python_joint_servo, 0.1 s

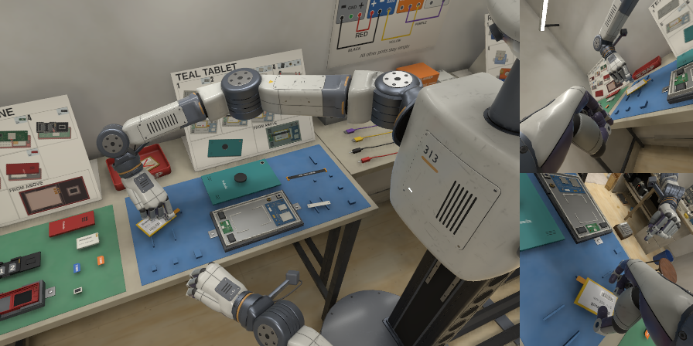R joints 81 42 -91 43 116 -92 -118, 601 -396 45, 7 -14 -99, -44 88 -15, 29, tips 16 17 107, 16 77 108, 6 44 74, -10 40 66, -21 39 59. L joints 45 19 -70 94 -157 18 -154, 549 -147 53, 35 -54 -76, -41 65 -65, 0, tips 21 -44 80, 17 -48 125, 6 -43 74, -10 -41 66, -22 -39 60. Torso joints 656. Base. Camera 587 273 772, -28 -67 -69, -92 39 0
right.servo_j([1.405, 0.738, -1.590, 0.750, 2.023, -1.614, -2.051])
right.gripper.move(0.029)
right.move_thumb(0.016, 0.017, 0.107)
right.move_index(0.016, 0.077, 0.108)
right.move_middle(0.006, 0.044, 0.074)
right.move_ring(-0.010, 0.040, 0.066)
right.move_little(-0.021, 0.039, 0.059)
left.servo_j([0.783, 0.337, -1.224, 1.642, -2.742, 0.320, -2.694])
left.gripper.move(0.000)
left.move_thumb(0.021, -0.044, 0.080)
left.move_index(0.017, -0.048, 0.125)
left.move_middle(0.006, -0.043, 0.074)
left.move_ring(-0.010, -0.041, 0.066)
left.move_little(-0.022, -0.039, 0.060)
torso.move(0.656)
base.move(0.000, 0.000, 0.000)

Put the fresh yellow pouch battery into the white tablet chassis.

right.servo_j([1.405, 0.726, -1.590, 0.738, 2.017, -1.629, -2.074])
right.move_index(0.016, 0.077, 0.107)
right.move_middle(0.006, 0.044, 0.075)
right.move_little(-0.021, 0.039, 0.060)
left.move_ring(-0.010, -0.040, 0.066)
